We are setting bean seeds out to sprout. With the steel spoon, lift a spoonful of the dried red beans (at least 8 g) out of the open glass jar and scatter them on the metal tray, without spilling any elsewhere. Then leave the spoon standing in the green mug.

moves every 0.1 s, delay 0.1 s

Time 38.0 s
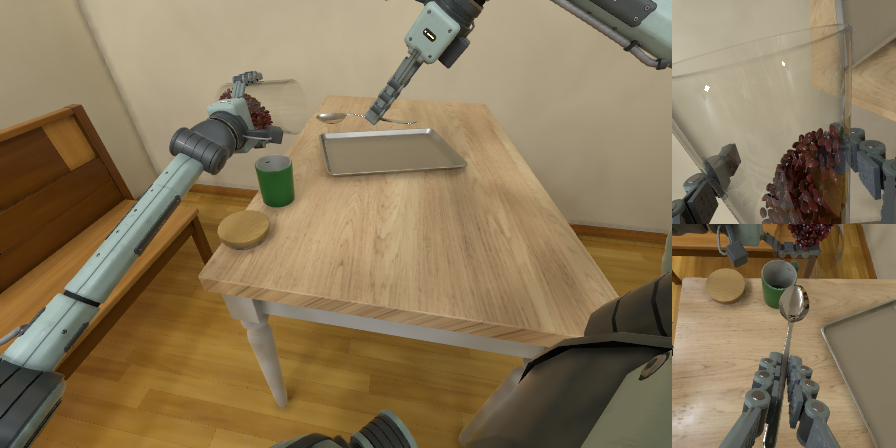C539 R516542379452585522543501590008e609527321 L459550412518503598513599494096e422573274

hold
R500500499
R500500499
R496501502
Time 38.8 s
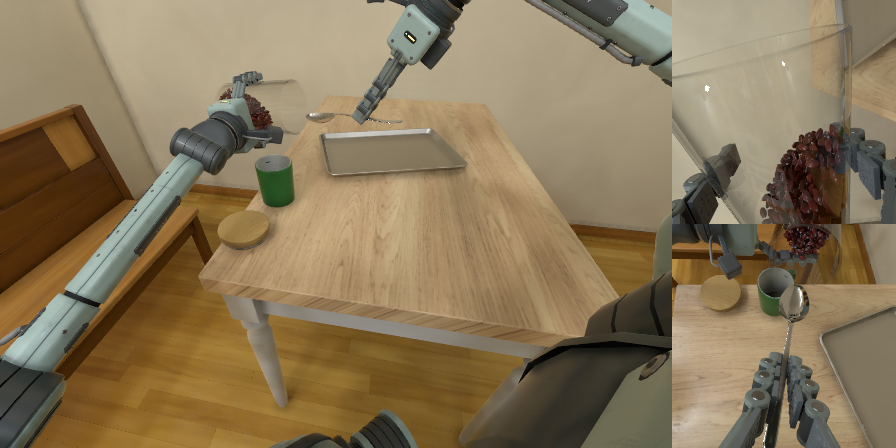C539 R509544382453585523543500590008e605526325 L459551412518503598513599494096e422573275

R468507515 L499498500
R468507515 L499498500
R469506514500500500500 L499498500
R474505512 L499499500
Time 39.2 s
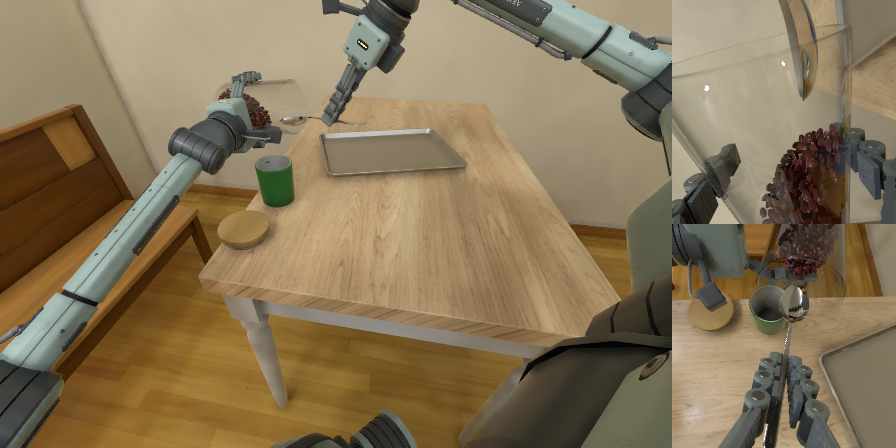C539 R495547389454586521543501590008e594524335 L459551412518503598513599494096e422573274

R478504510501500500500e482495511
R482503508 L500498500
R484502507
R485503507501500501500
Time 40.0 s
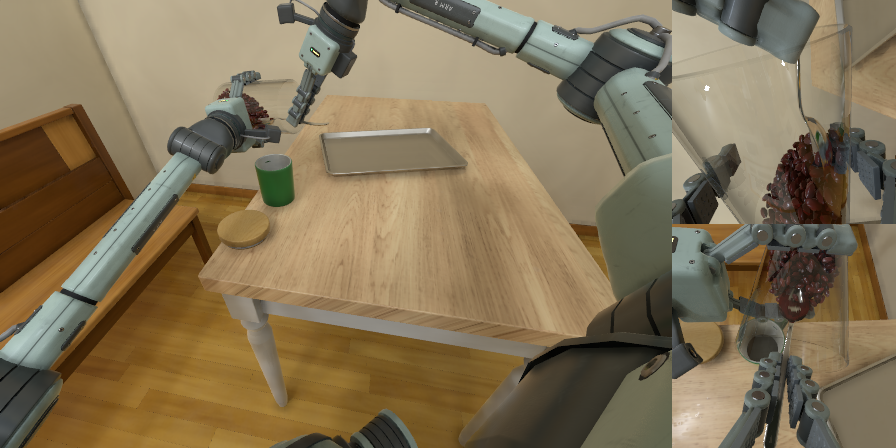C539 R479550397454586522543500590008e579522344 L458550413518503598513599494096e422572275

R487503505501500502500
R491501503502500504500
R496499502503500507500
R500497500504500509500
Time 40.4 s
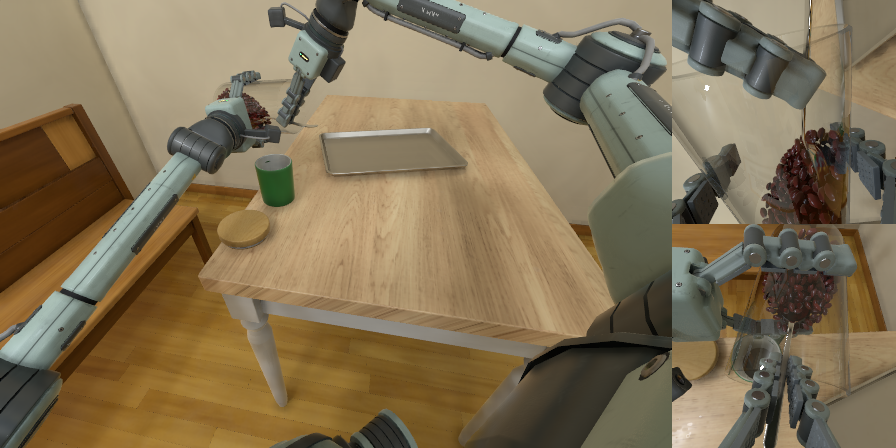C539 R474551399450583524543500590008e576523346 L458550413518503598513599494096e422572275

R503495498505500510500
R504495497505500510500 L500499499499500500500
R505495498503500510500
R506494498501500511500 L499497500499500499500
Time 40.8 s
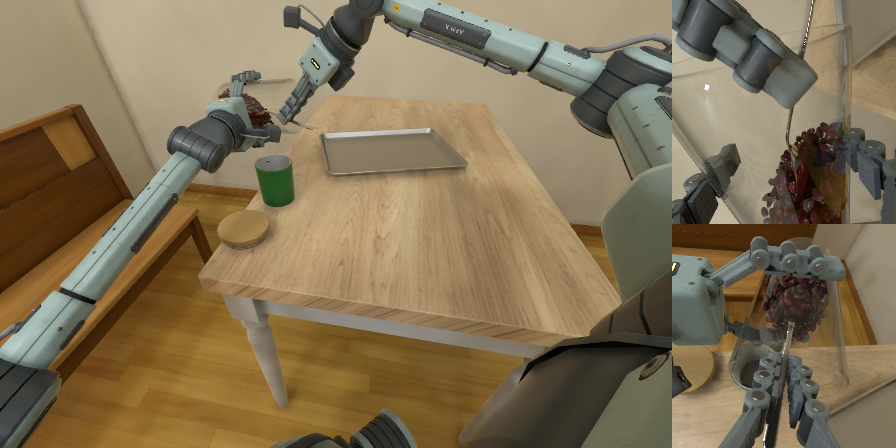C539 R475550398438573529543500590008e584526342 L459550412518504598513599494096e422572275

R508493497500500510500 L499496500499500498500
R509492496500499506500 L500496500499500497500
R510491494501499501500 L500496499499500497500
R510490493504500495500 L500497499499500498500
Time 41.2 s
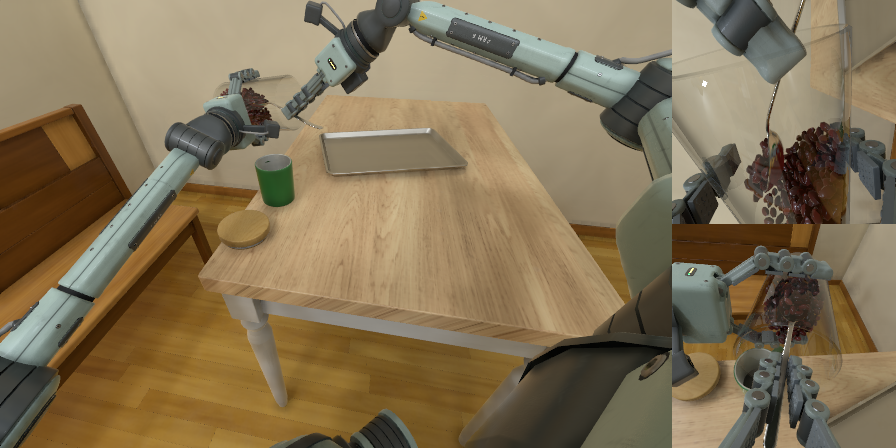C539 R478547397430566529542505591008e591528337 L458550413519505598517598492096e421571275

R511489493506501491500 L500497499499500498500
R513492493504501493500 L499497500
R514496493502501498500 L500497500499500499500
R516500493500500503500
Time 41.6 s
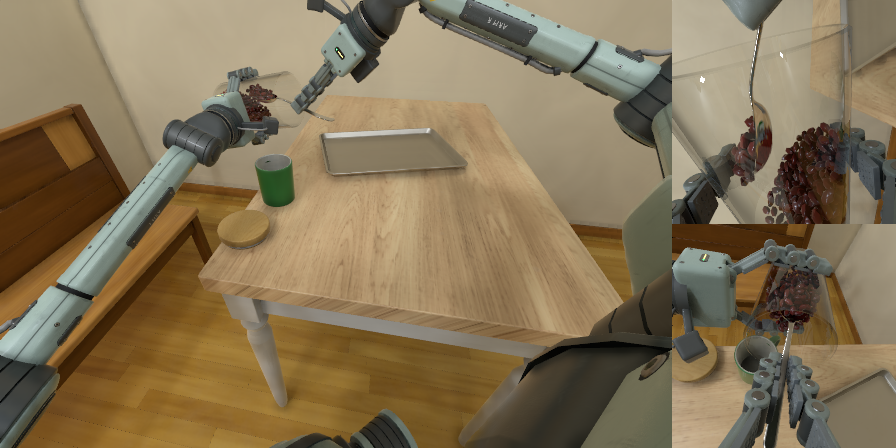C539 R484543394437570534543495590008e594526336 L458549413519506598520598491096e421571275

R515502493498499506500
R511502495498499505500
R507501497499500503500
hold
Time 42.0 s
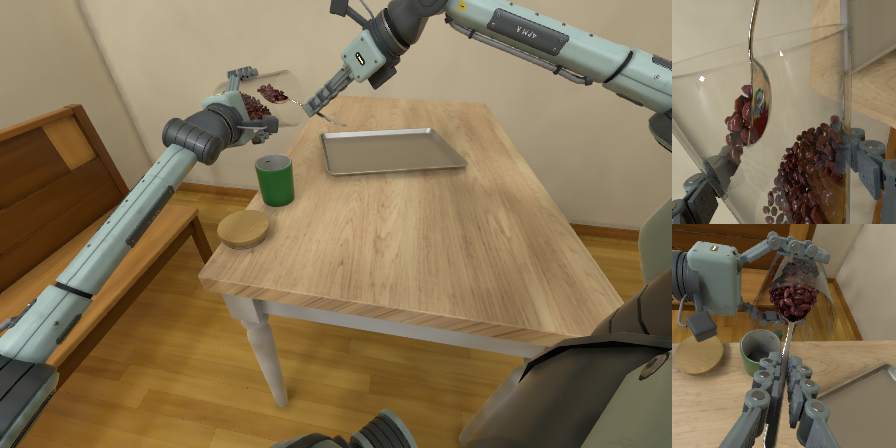C539 R489544392432566533543499590008e600528330 L458549413519506598520597490096e421571275

hold
hold
hold
hold
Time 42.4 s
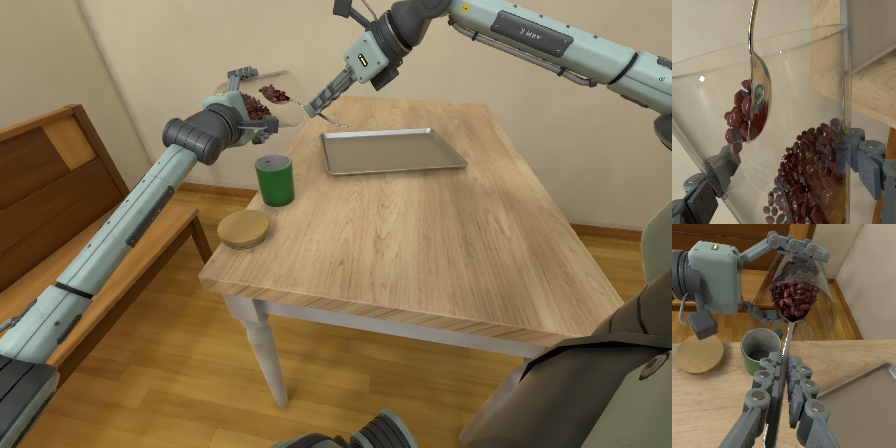C539 R490544391432566533543500590008e601528329 L458549413519506598521597490096e421571275

R502500498 L499499500
R503501498500500501500 L497499501
R506501497 L495498502
R509502495 L494498502
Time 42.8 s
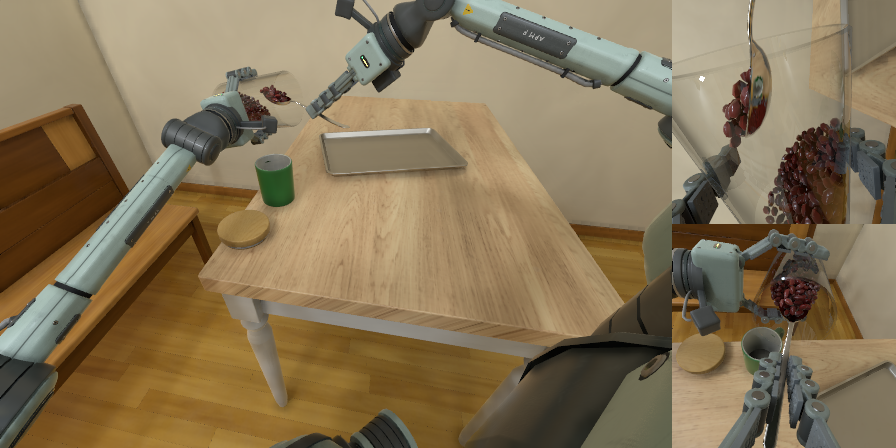C539 R490545391432565532543500590008e602528329 L457549413519506598521597490096e421571275

R511502495501500501500 L493498502
R512503494 L492498503
R513504494500500501500 L491498504
R512503494500500501500 L492498503
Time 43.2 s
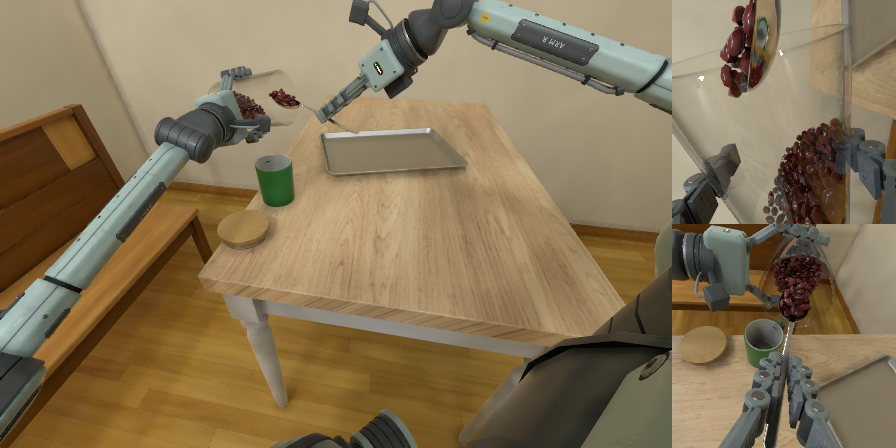C539 R495546389431564533543500590008e606528324 L454549415519506598521597490096e419569276

R513503496501500501500 L493498503
R514504500 L493498503
R516504507500500501500 L493498503499500499500
R517504514 L493498503498500497500
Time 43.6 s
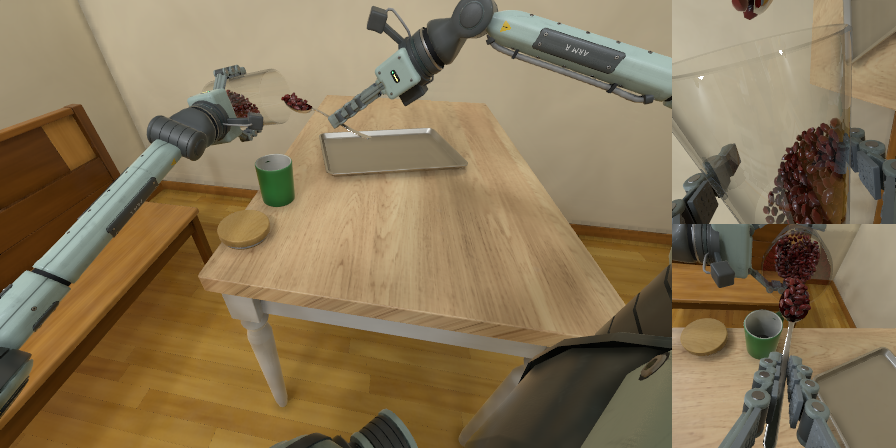C539 R501548388430563534543500590008e611528319 L451549416519506598521597490096e418566276

R519505519 L494497502497500495500
R520505523 L495496502496500492500
R520505525 L495496502495500489500
R519505525 L495496501495500488500
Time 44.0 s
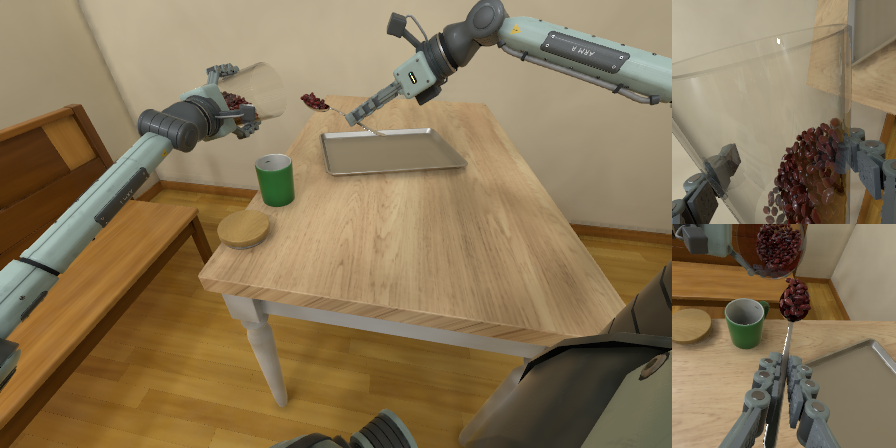C539 R510550397430563533543500590008e612528317 L448548418520509598531594485096e416563277

R519506524 L495495501495500489500
R520507523 L495496502494500489500
R519511522 L496497502494500488500
R517515521 L497496501494500488500
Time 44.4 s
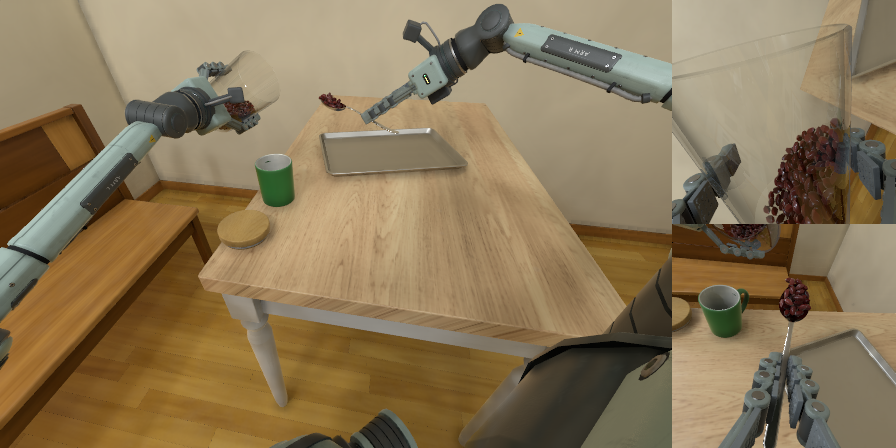C539 R519554408430563533543500590008e611529319 L446547418522514596548584476096e416560278

R515519520 L496495501494500488500
R515521518 L496495502494500488500
R515522517 L496497502494499488500
R515521518 L496496501495499489500
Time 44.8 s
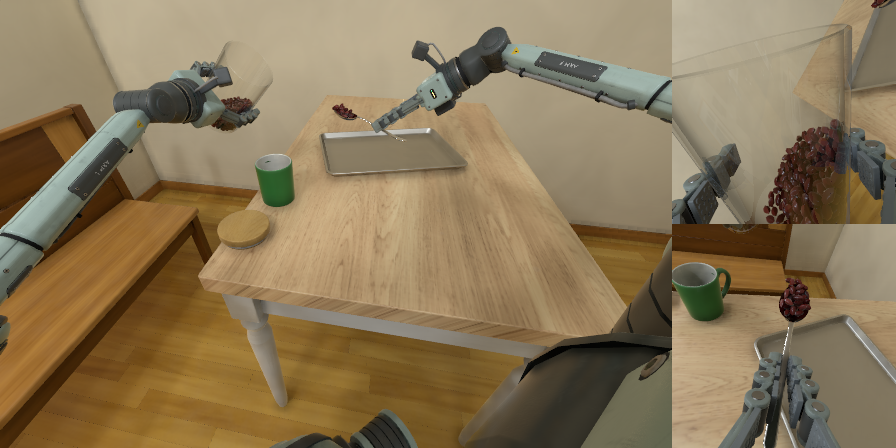C539 R525563417430563533543501590008e609530321 L444546419525519595564571469096e416557279

R515522518 L496495501495500489500
R515522518 L495496502494500488500
R514522518 L496496502494500488500
R514521518e491502510 L496496501494500488500
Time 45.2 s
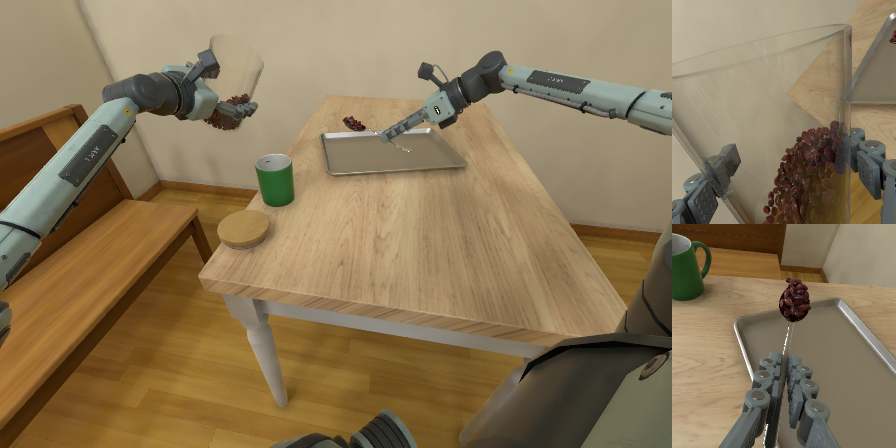C539 R532573425430563533543501590008e606531325 L442545420529522593576555464096e417554281

R513520516501499498500e490501511 L496495501494500488500
R512516515503498497500 L496496501494500488500
R509513513504496494500 L496497502494500488500
R507509511505493492500 L495495502495499488500
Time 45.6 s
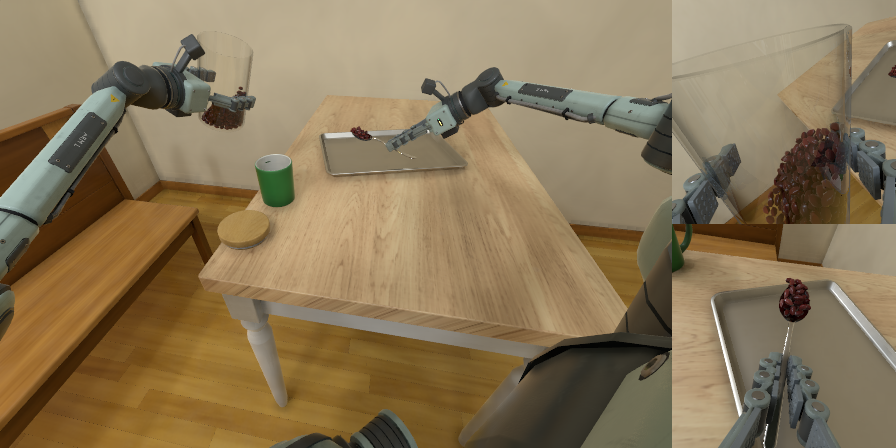C539 R537582432431565533540497591008e601533330 L440545421534524591584535459096e419551283

R505503511507491490500 L496495501495500489500
R504501510508490488500 L496496501495500490500
R503499509508490488500 L497497501496500492500
R503498509508491489500 L498497500497500496500
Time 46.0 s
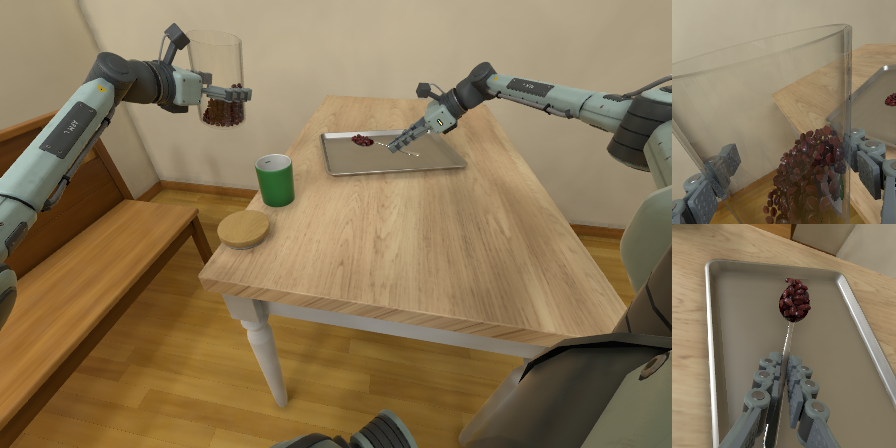C539 R539584437437572530525482595008e595534335 L439544422538525589589517457096e421548284

R502499506505495493500
L500498499500500499500
hold
hold
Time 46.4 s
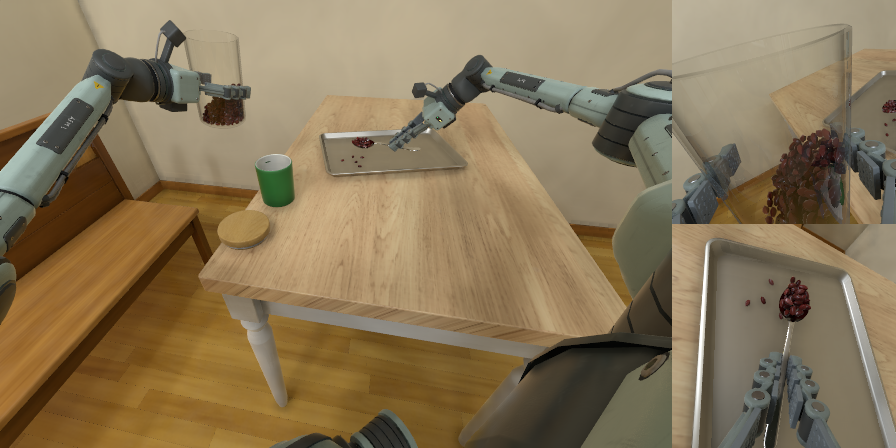C539 R540584439442575530517475595008e592533337 L438543422539525589589514457096e421546285

hold
hold
hold
hold
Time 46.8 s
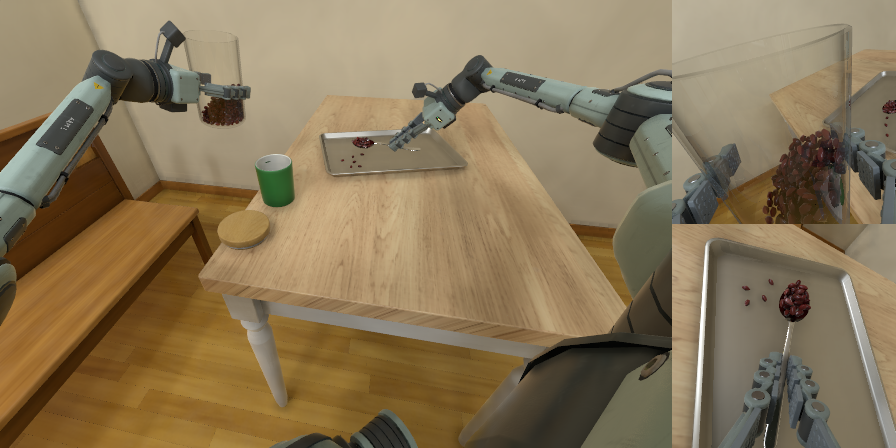C539 R540584439442575530517475595008e592533337 L438543422539525589589514457096e421546285

hold
R501497504504495495500
R502495509507490490500
R501494510508489489500
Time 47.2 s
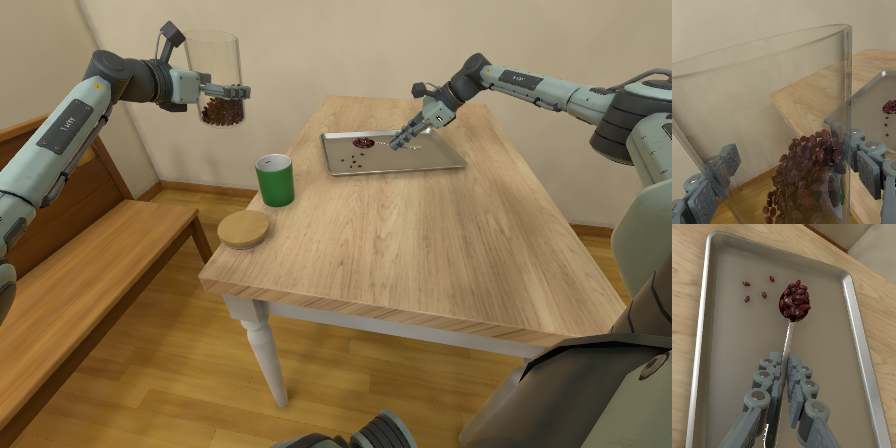C539 R540583441444577530510470595008e591533338 L438543422539525589589514457096e421546285

R500493510508490488500
R500491510508490488500 L501497499
R500490510508490488500
R500491510508490488500
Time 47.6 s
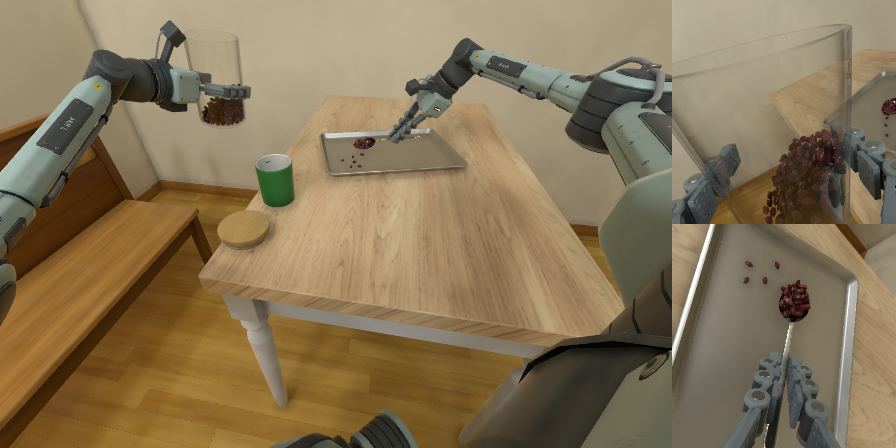C539 R541580445454583531488459591008e585531342 L438543422539525589589514457096e421546285

R499490510508490489500
R500490510508490489500
R500490510508490488500
R500490510508490488500
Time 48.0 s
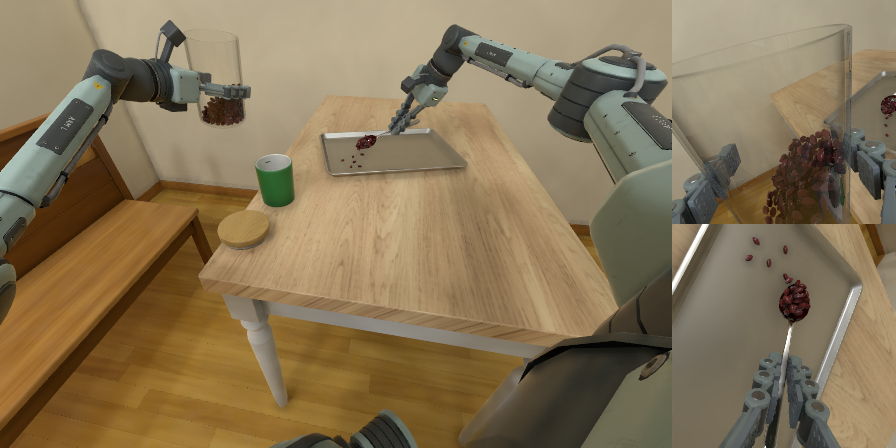C539 R541576450464586535467453582008e579528345 L438543422539525589589514457096e421546285

R500490510508490488500
R501490511508490488500
R501491512508489489500
R503492514508490489500
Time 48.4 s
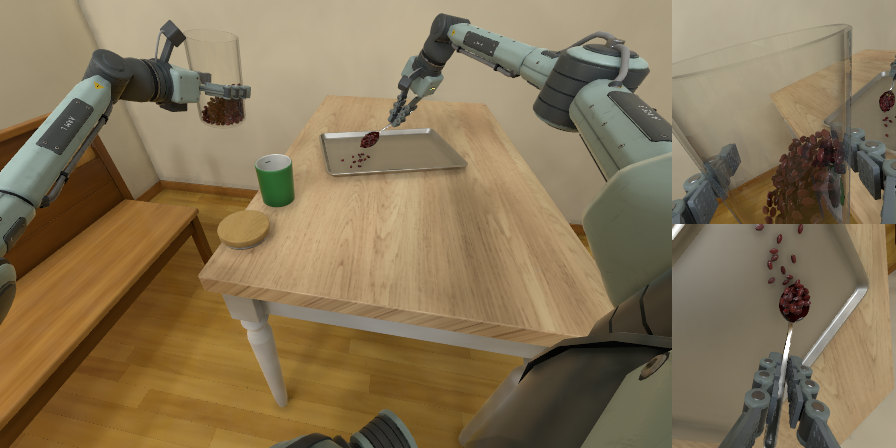C539 R541572455474588540445452569008e574526347 L438543422539525589589514457096e421546285

R504491515508490488500
R504491515508490488500
R504492515508490489500
R504492515508490488500
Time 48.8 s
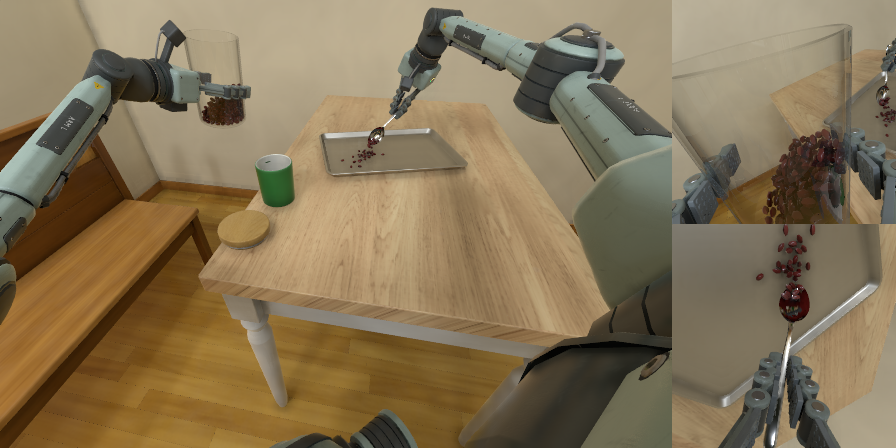C539 R542569462483586547427457553008e568524349 L438543422539525589589514457096e421546285

R504492514509490488500
R501492511509489489500
R500493507508490489500
R497495503508490488500e511495497
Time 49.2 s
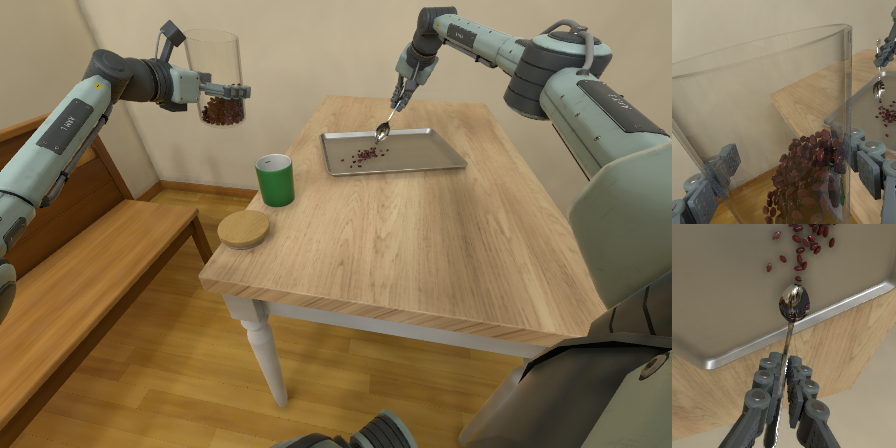C539 R543566467489582556413465535008e565523350 L438543422539525589589514457096e421546285

R494496500508490488500
R493496498508490489500
R493496498508489489500
R492496497507489489500
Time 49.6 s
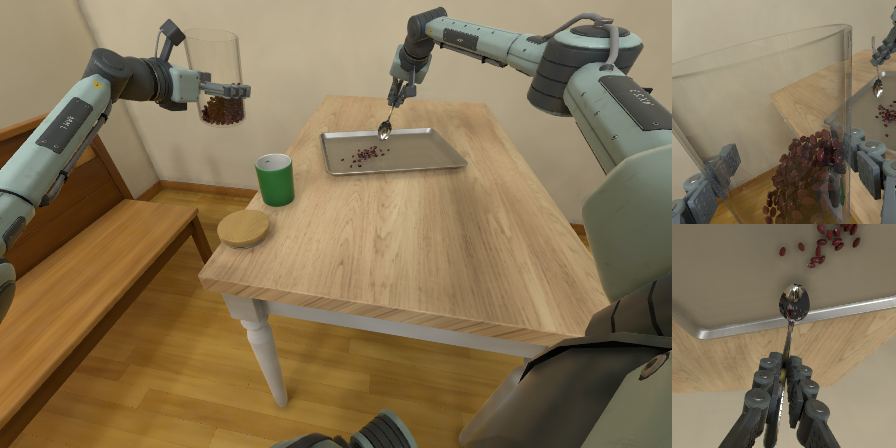C539 R541564467495576564404479517008e571521348 L438543422539525589589514457096e421546285

R492496497507490489500
R494497498507491490500
R494497499506492492500
R496497499504495494500
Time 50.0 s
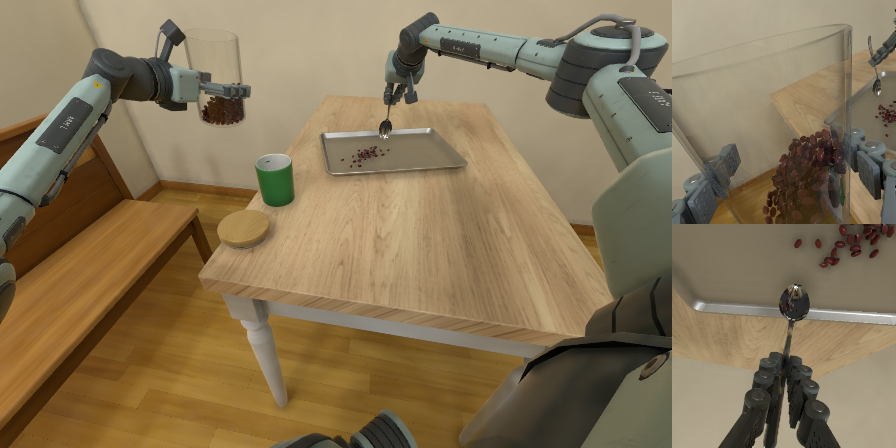C539 R537562467497570572400495501008e575521346 L438543422539525589589514457096e421546285

R498498498502497496500
hold
hold
hold
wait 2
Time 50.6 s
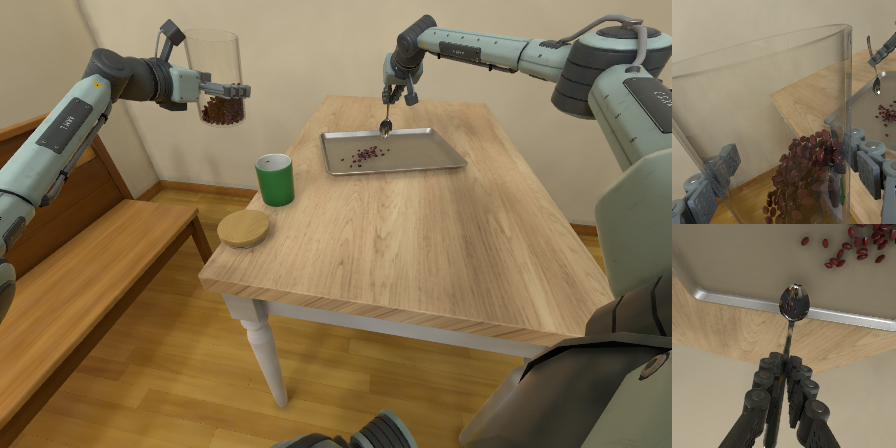C539 R537562466497568573400500496008e577521345 L438543422539525589589514457096e421546285

hold
R500498499
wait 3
L506499497499500500500
R500499500 L515501493499501500500
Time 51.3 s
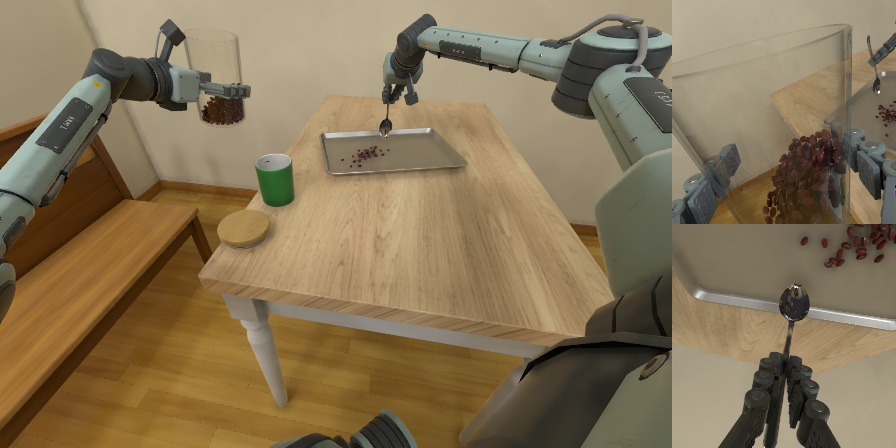C539 R536562466497568573400500496008e577521345 L438543422539525589589514457096e421546285

L527503488500502499500
L535504484499503499500
L541505482499504499500e502522494
L543505481499505499500
